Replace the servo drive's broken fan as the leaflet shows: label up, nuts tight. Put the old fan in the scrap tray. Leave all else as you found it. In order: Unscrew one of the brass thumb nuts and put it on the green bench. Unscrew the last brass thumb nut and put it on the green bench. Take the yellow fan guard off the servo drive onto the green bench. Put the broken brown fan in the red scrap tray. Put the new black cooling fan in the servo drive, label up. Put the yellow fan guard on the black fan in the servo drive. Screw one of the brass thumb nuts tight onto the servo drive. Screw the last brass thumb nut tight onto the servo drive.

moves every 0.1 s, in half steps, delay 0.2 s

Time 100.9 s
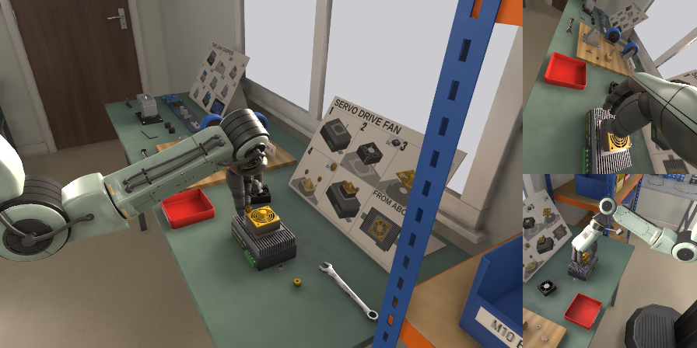C530 R489619422500600500502500600019t520537649i531575650m508575650r487548580e417578354

R524498463t496506499
R465498469t499502500
R424498492
R444504517
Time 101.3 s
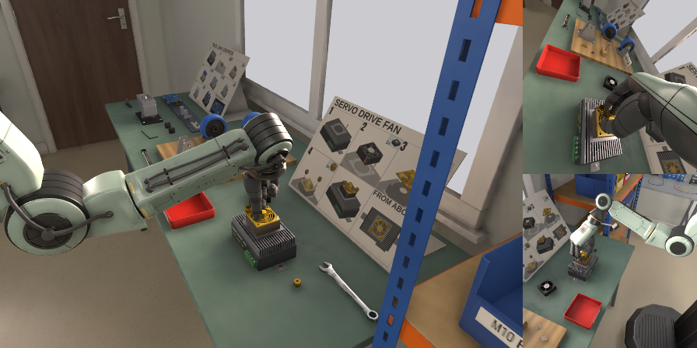C530 R497619418500600500503500600020t519537649i531577650m508575650r487548580e424576355

R490504538
R536500529
R555500508
R551498479
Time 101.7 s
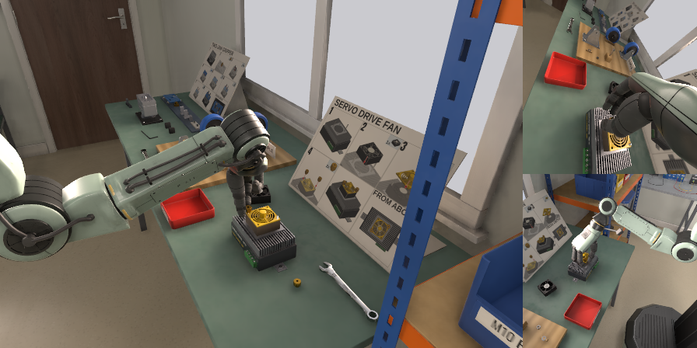C530 R490619422500600500502500600019t520537649i531575650m508575650r487548580e417578354

R524498463
R465500469
R423498490
R444502517
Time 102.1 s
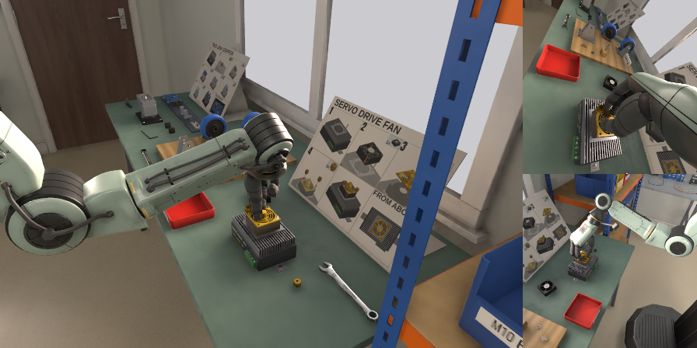C530 R495619418500600500503500600021t519537649i531580651m508575650r487548580e421577353

R493504538
R538502531
R555502508
R548498479t498503499
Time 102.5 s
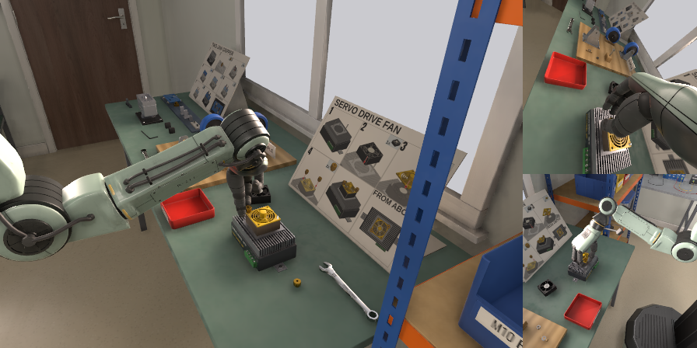C530 R490619422500600500502500600019t519537649i531575650m508575650r487548580e418578354

R521498463t499504499
R465500469
R424498489
R446502518
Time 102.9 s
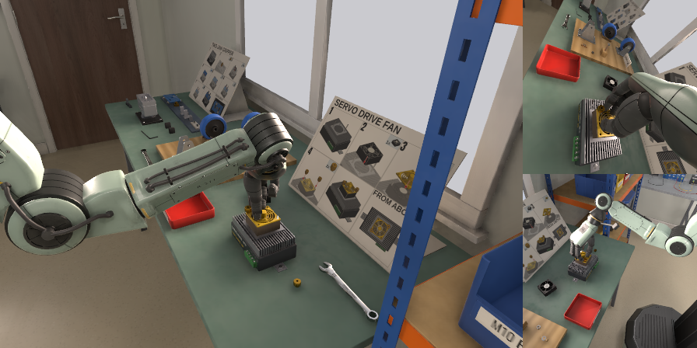C530 R495619418500600500503500600021t519537649i531580651m508575650r487548580e421577353

R492504539
R536500532
R555502508
R548500479t498503499
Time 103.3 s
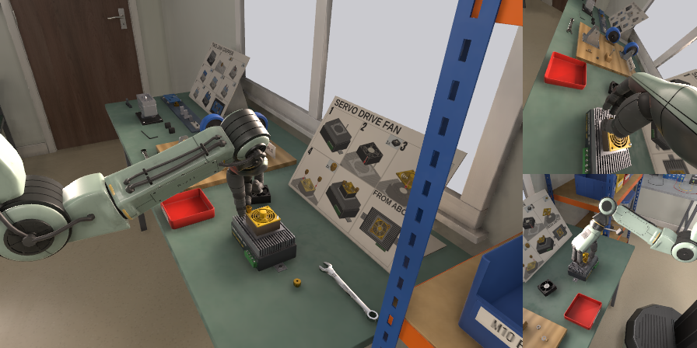C530 R490619422500600500502500600019t519537649i531575650m508575650r487548580e418578354

R522498462
R465498469t500501500
R426498488
R457502506
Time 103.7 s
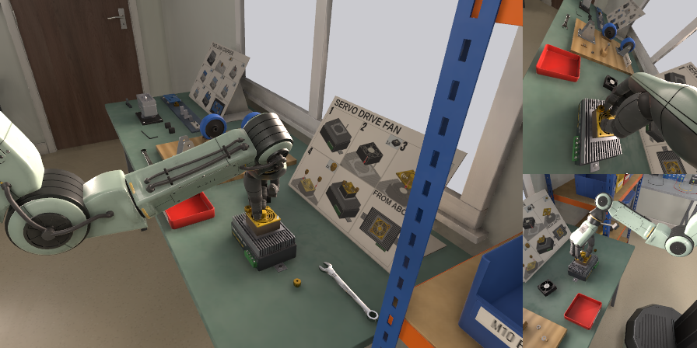C530 R497619418500600500503500600019t519537648i531577650m508575650r487548580e424575355

R509500519
R527498516m500494498
Rm500498499
Rm501500500
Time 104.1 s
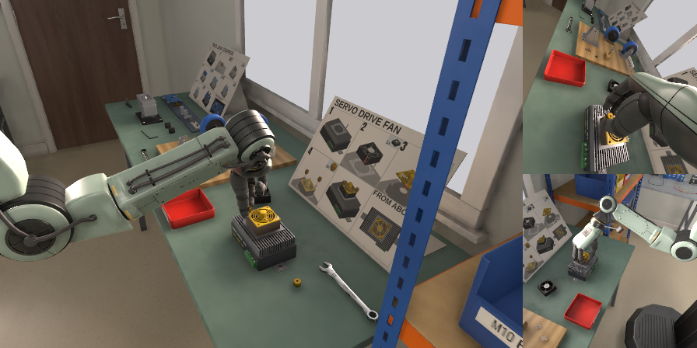C530 R492619420500600500503500600019t519537649i531575650m508576650r487548580e419577353

Rm500501500
R497498500
hold
Rt500504500i500497500m500497500
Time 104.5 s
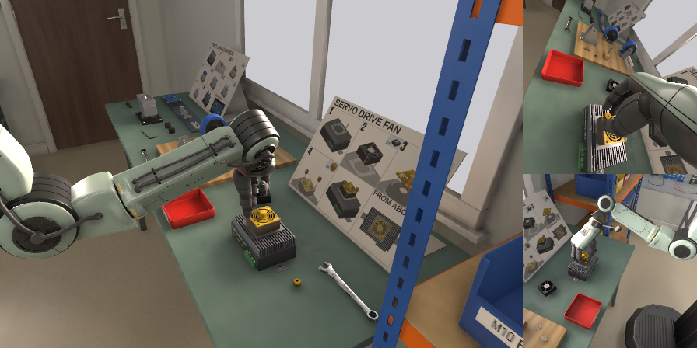C530 R492619420500600500503500600019t519537649i531575650m508575649r487548580e420577354

R502502499t500505500i500495500m500496500
Rt500505500m500496500
Rt500505500i500495500m500496500
Rt500500499i500495500m500496500
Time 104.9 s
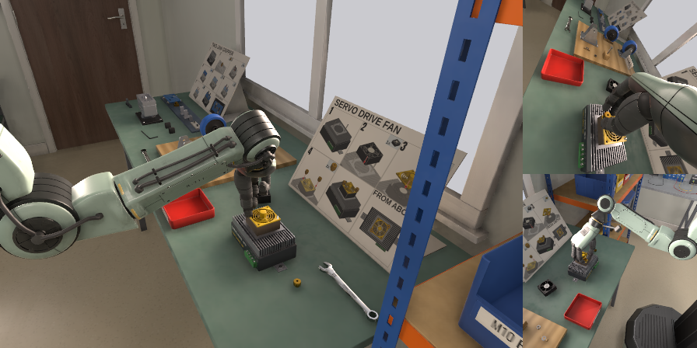C530 R493619420500600500503500600011t520541649i531571650m508572649r487548580e420577354

Ri500495500m500496501
Ri500500499m500495500
Rm500495500
Ri499498499m500499499
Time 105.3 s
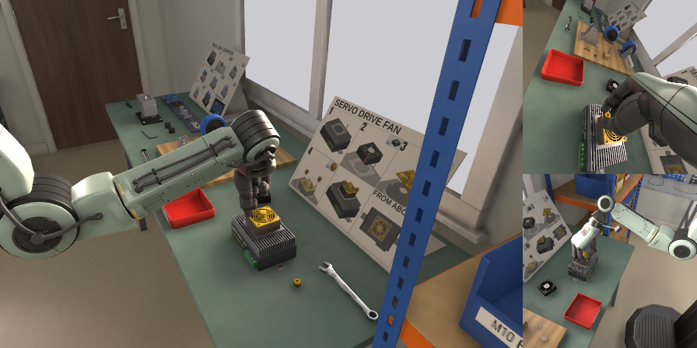C530 R493619420500600500503500600008t519541648i531568650m508568650r487548580e420577354

Rt500505499i499495500m500499499r500500499
Rt500506498m500498498r500500496
Rt500507498i499495499
Rt501507498i499495498m499496498r500500496
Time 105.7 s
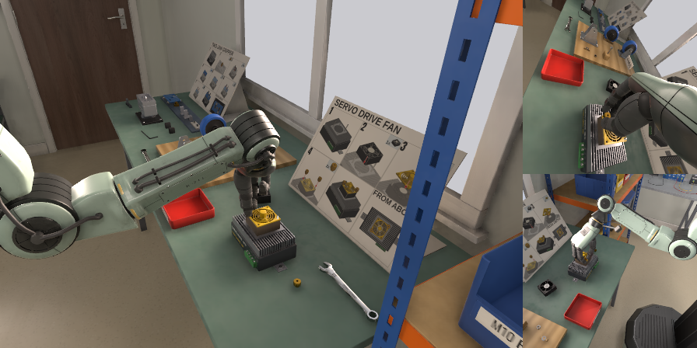C530 R493619420500600500503500600006t519541648i531567651m508567650r487548579e420577354

Rr500500497
Rr500500497
R500498500m500498499r500500497
R500496500r500501497
R500494500500496500500
